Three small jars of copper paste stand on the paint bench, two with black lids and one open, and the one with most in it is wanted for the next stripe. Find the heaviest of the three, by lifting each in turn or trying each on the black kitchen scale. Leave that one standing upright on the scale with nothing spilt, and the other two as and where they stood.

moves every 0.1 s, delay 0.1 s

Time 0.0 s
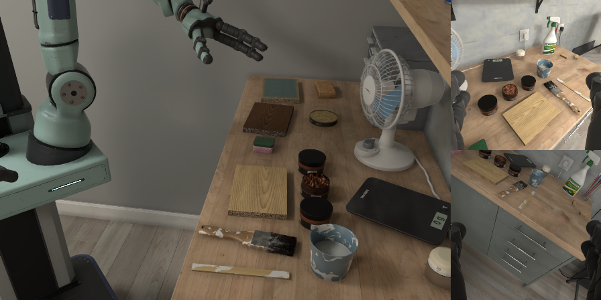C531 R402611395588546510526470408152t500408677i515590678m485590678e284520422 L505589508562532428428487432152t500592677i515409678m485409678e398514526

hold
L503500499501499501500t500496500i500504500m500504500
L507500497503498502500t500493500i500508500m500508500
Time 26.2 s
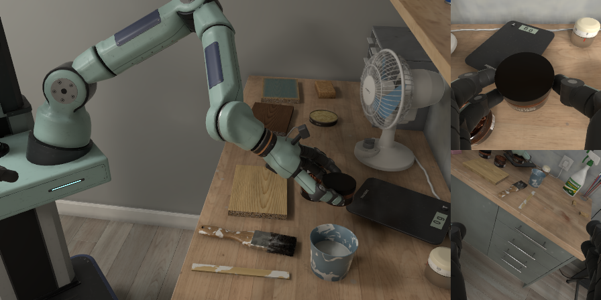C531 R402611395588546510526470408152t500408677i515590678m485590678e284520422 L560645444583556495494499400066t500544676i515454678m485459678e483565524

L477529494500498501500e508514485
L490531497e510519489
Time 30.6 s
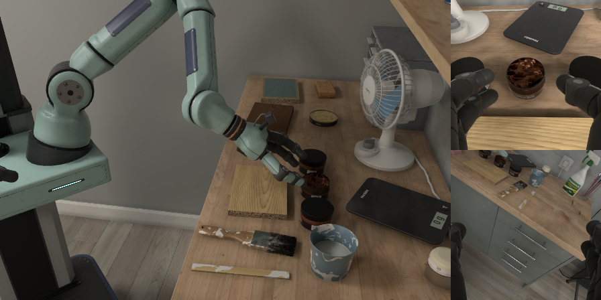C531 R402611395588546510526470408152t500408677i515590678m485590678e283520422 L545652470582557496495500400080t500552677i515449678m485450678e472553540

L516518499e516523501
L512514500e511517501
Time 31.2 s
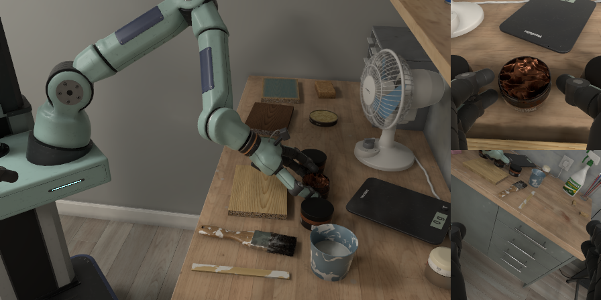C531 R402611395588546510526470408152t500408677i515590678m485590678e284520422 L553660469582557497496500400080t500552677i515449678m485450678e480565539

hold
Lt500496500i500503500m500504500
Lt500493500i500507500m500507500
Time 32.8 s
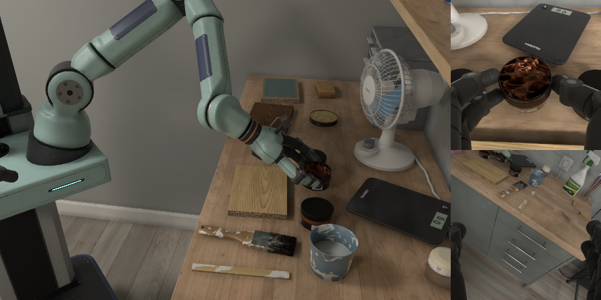C531 R402611395588546510527470408152t500408677i515590678m485590678e284520422 L553651469582557497496500400063t500543676i515458678m485459678e476558539

hold
hold
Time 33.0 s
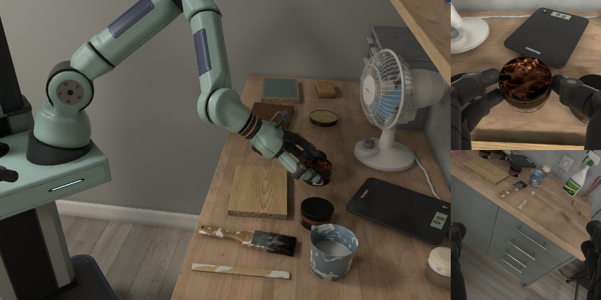C531 R402611395588546510526470408152t500408677i515590678m485590678e284520422 L553649469582558496496500400063t500543677i515458678m485459678e474556540

hold
hold
L506495498
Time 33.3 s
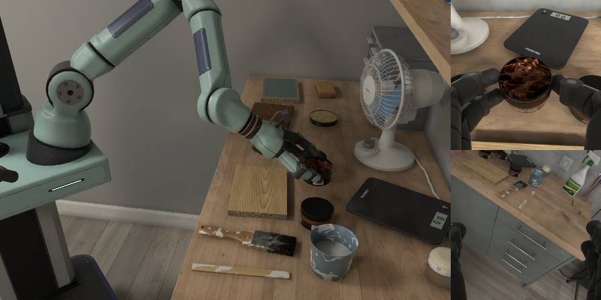C531 R402611395588546510526470408152t500408677i515590678m485590678e284520422 L553648469582558497496500400063t500543677i515458678m485459678e474555539

L514491495500501500500
L526490491500503500500
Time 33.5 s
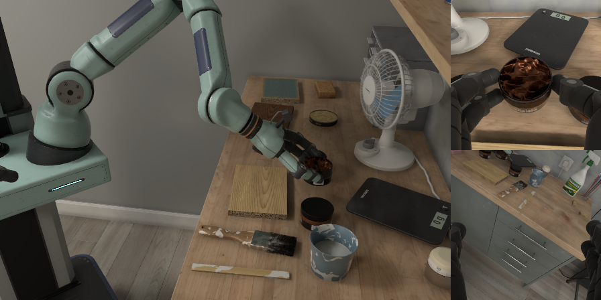C531 R402611395588546510526470408152t500408677i515590678m485590678e284520422 L553648469582558497496500400063t500543677i515458678m485459678e474555539

L536493487500505500500e510514499
L545496484500506500500e515522499
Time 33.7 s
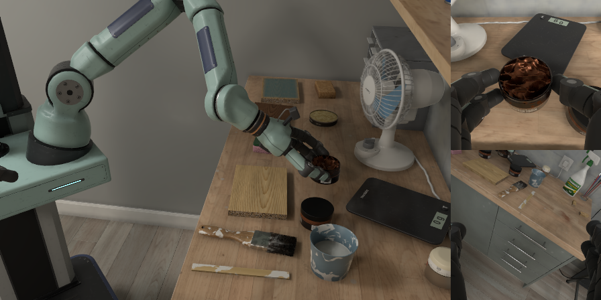C531 R402611395588546510526470408152t500408677i515590678m485590678e284520422 L559646467582558495494500400063t500543677i515458678m485459678e474556539

L550498483500508500500
L552499482500508499500
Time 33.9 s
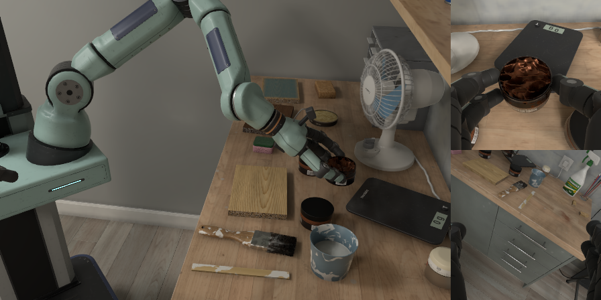C531 R402611395588546510526470408152t500408677i515590678m485590678e283520422 L569645464581558492490500400063t500543677i515458678m485459678e478561538

L552500481500508499500
L548507483500508499500e519532489
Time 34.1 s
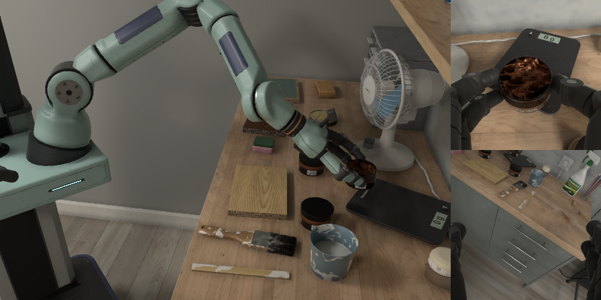C531 R402611395588546510526470408152t500408677i515590678m485590678e283520422 L580645460581558487484500401063t500543677i515458678m485459678e481566536

L540514486499507499500e518535491
L525521491499504499500
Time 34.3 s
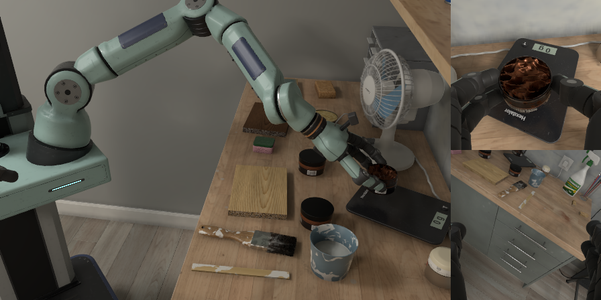C531 R402611394588546510526470408152t500408677i515590678m485590678e284520422 L590646456580558483479501402063t500543677i515458678m485459678e485572533

L511523496500502499500
L503518499
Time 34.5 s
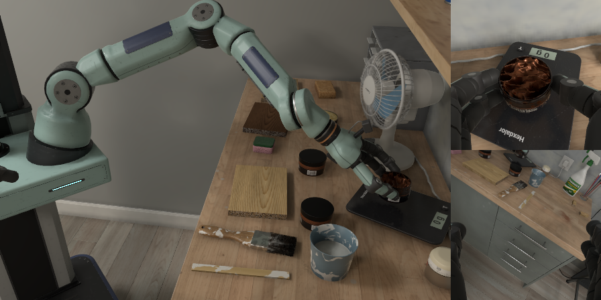C531 R402611395588546510526470408152t500408677i515590678m485590678e283520422 L597651454579558480476500403063t500543677i515458678m485459678e488579532

L501512500t500489498i500508499m500508499
L500506500t500496500i500503500m500503500
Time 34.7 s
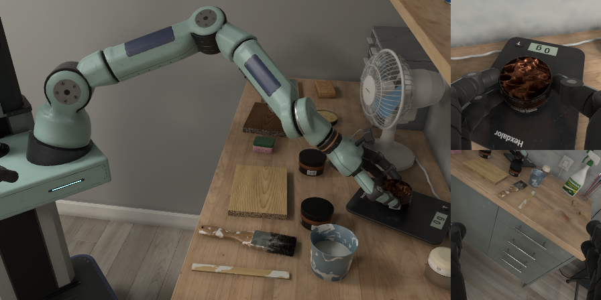C531 R402611394588546510526470408152t500408677i515590678m485590678e283520422 L598655454579558480475500403063t500543677i515458678m485459678e489582531

Lt500501500i500499500m500499500
hold
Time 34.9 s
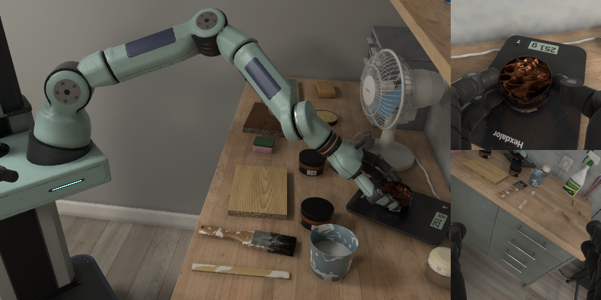C531 R402611395588546510526470408152t500408677i515590678m485590678e283520422 L598656454579557480475500403063t500544677i515457678m485458678e490583531

Lt500501500i500499500m500499500
Lt500501500m500499500
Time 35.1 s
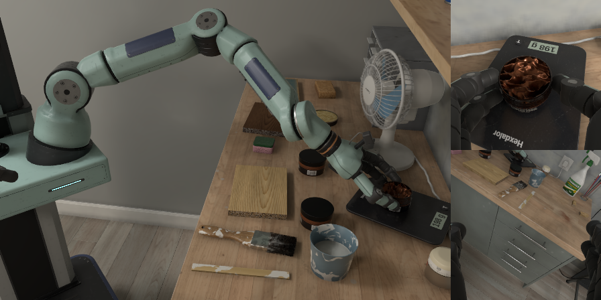C531 R402611395588546510526470408152t500408677i515590678m485590678e284520422 L598656454579557480475500403066t500545677i515456678m485457678e490583531

Lt500503500i500497500m500497500
Lt500506500i500493500m500493500
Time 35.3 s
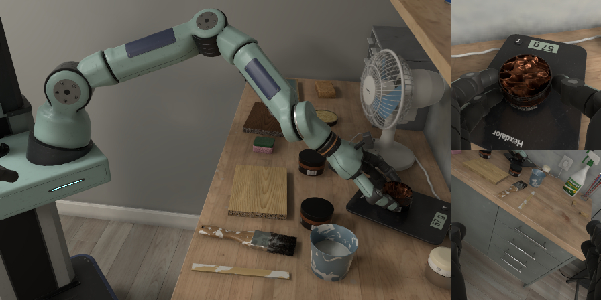C531 R402611395588546510526470408152t500408677i515590678m485590678e284520422 L598656454579557480475500403067t500545677i515456678m485457678e490583531

Lt500509500i500491500m500490500
Lt500507500i500493500
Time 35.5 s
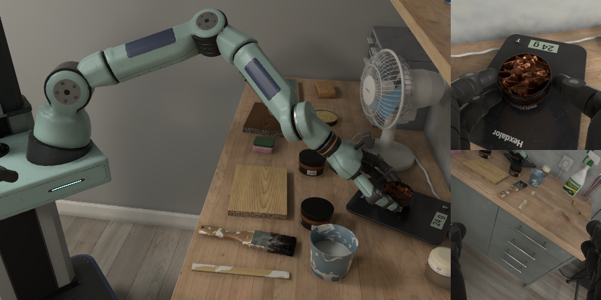C531 R402611395588546510526470408152t500408677i515590678m485590678e284520422 L598656454579557480475500403069t500547677i515455678m485456678e490583531

hold
hold
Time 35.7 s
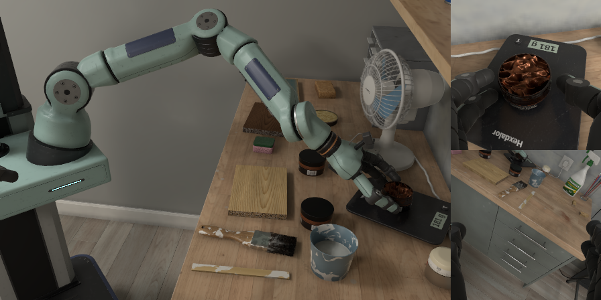C531 R402611395588546510526470408152t500408677i515590678m485590678e284520422 L598656453579557480475500403083t500553677i515448678m485449678e490583531

hold
hold
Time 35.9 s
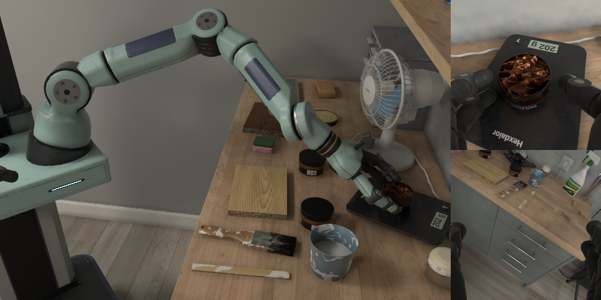C531 R402611395588546510526470408152t500408677i515590678m485590678e283520422 L598656453579557480475500403085t500554677i515447678m485447678e490583531

L495495501t500504500i500496500m500496500
L490489503t500507500i500493500m500493500
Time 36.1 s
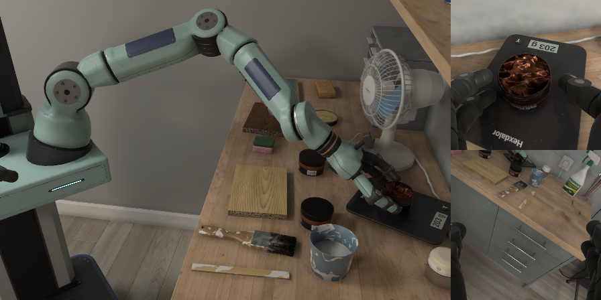C531 R402611395588546510526470408152t500408677i515590678m485590678e283520422 L598656453579557480475500403085t500554677i515447678m485447678e490583531

L483480505t500507500m500493500e491480511
L477473507e487473514
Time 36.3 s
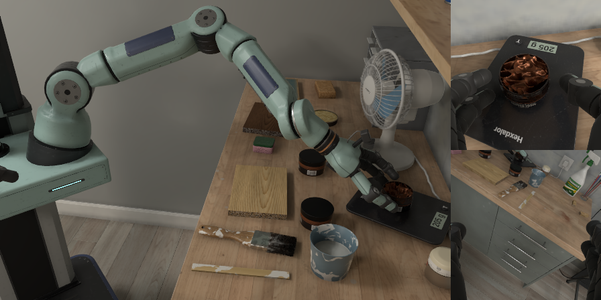C531 R402611395588546510527470408152t500408677i515590678m485590678e284520422 L596654454579557480475500403091t500558677i515444678m485444678e489580532

L472467508
L469465508
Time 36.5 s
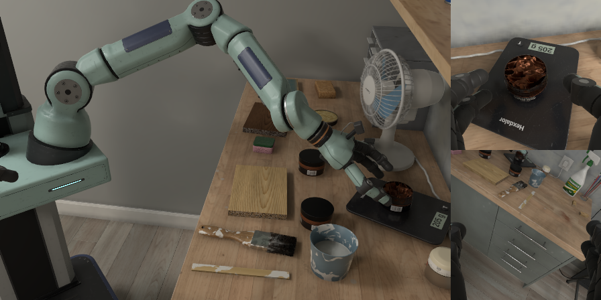C531 R402611395588546511527470408152t500408677i515590678m485590678e284520422 L591649455580557480475500403098t500561677i515441678m485440678e486575535

L471466507
L475471507500500501500
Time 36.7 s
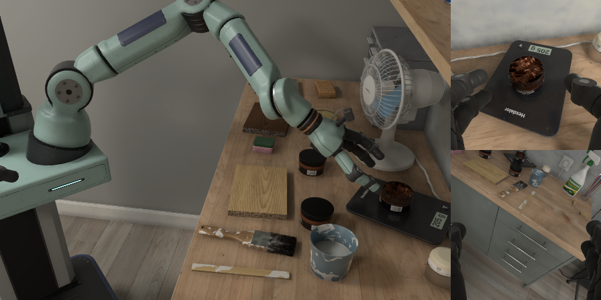C531 R402611395588546511527470408152t500408677i515590678m485590678e284520422 L584641457580557479475500403099t500562677i515440678m485440678e481566538

L482480505e483478506
L489488503
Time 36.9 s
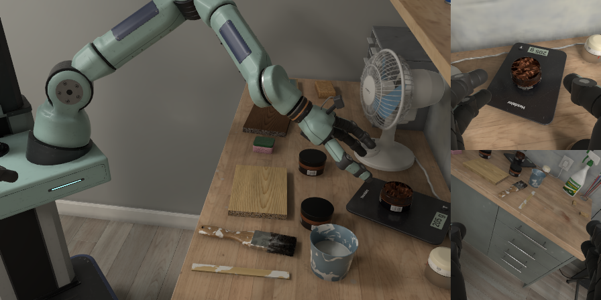C531 R402611395588546511527470408152t500408677i515590678m485590678e284520422 L579635458580557479475500403099t500562677i515440678m485440678e476559539

L495494501
hold
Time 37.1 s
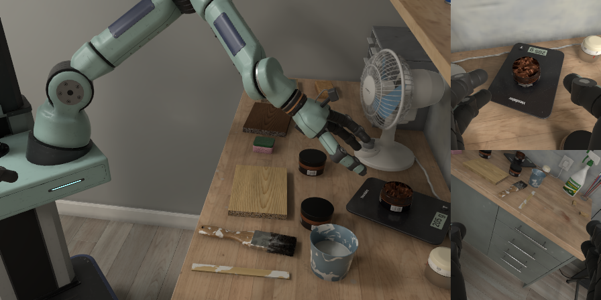C531 R402611395588546511527470408152t500408677i515590678m485590678e284520422 L576632459579557479475500403099t500562677i515440678m485440678e474556540

hold
hold
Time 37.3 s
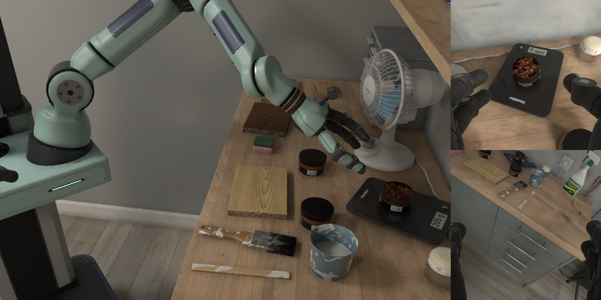C531 R402611395588546510527470408152t500408677i515590678m485590678e284520422 L576631459579557479475500403099t500562677i515440678m485440678e474555540

hold
hold
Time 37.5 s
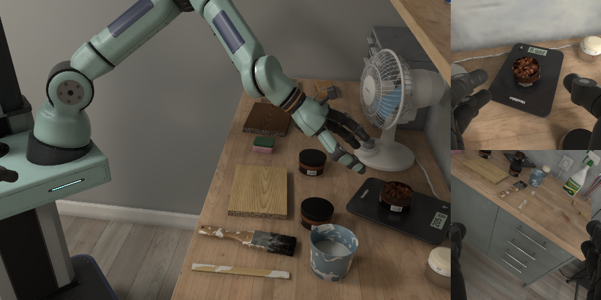C531 R402611395588546510526470408152t500408677i515590678m485590678e284520422 L576631459579557479475500403099t500562677i515440678m485440678e474556540

hold
hold
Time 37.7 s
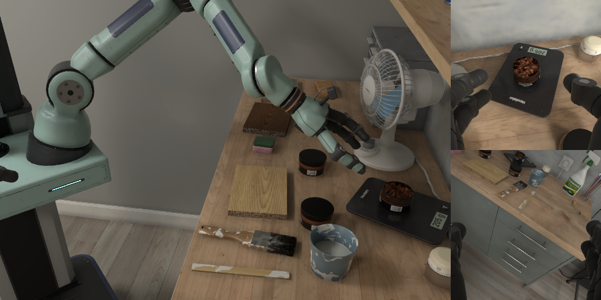C531 R402611395588546510526470408152t500408677i515590678m485590678e284520422 L576631459579558479475500403099t500562677i515440678m485440678e474556540

hold
hold
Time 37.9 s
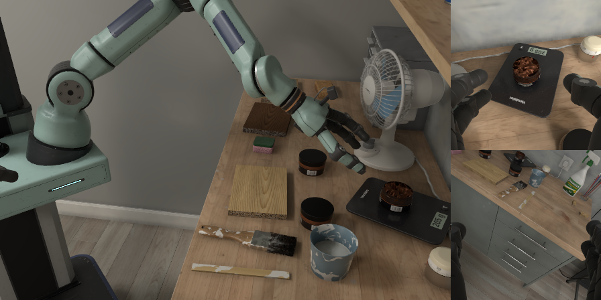C531 R402611395588546510526470408152t500408677i515590678m485590678e284520422 L576631459579558479475500403099t500562677i515440678m485440678e474556540

hold
hold
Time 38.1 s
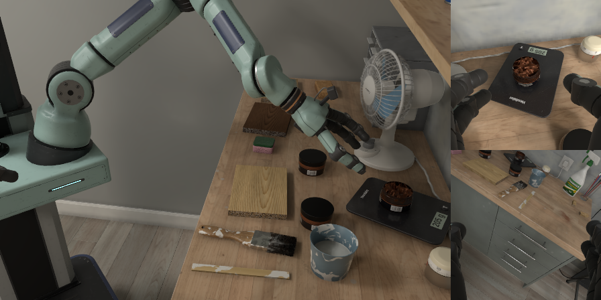C531 R402611395588546510526470408152t500408677i515590678m485590678e284520422 L576631459579558479475500403099t500562677i515440678m485440678e474556540

done
